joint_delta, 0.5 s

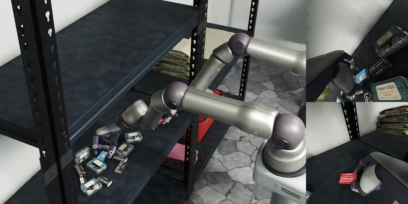R joints -15 81 78 38 -30 19, 660 6 613, 32 59 -74, 79 -60 -14, 4, tips 16 31 137, 24 72 138, 6 32 79, -11 28 70. L joints 10 77 73 -115 49 104, 703 365 624, -8 42 -90, -89 -43 -12, 21, tips 16 -21 137, 25 -81 138, 5 -36 99, -11 -30 88. Camera -320 1315 1811, 52 -65 -56, -78 -62 0

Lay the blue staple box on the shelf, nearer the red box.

R500500500500500500496t502512497i499488496m500500500r500500500 L501506493499499500500t500500500i500500500m500500499r500500500
